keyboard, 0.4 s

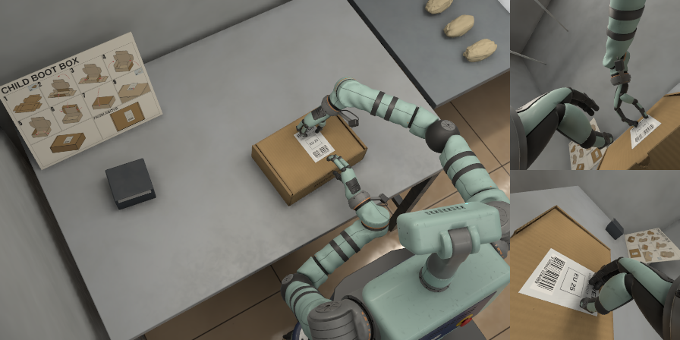R 227 1601 874, 1 100 0, -97 1 -25, 26, tips 12 20 105, 17 58 105, 3 58 105. L 280 1537 729, -48 53 70, 30 85 -44, 44, tips 13 -11 105, 18 -68 105, 3 -68 105. Base. Camera 1696, 3 91 42, 100 -3 0

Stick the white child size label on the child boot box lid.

R> d29 f2 s45 L> a62 r23 s42 z36 thumb 0 15 -2 index 0 -14 -1 middle 0 -14 0
